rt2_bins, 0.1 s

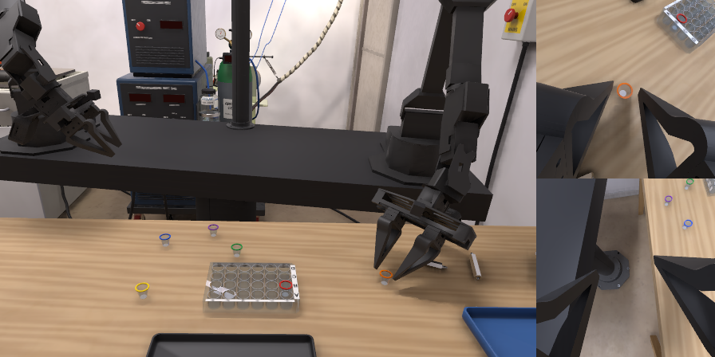R 295 -150 122, -14 62 -77, 95 29 6, 66. L 451 353 24, 49 -47 -74, -69 -72 0, 31. Camera 934 225 364, -91 -11 -40, -13 99 3

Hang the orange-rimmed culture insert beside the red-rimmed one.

0 128 128 128 128 128 128 0 128 128 128 128 128 128 171
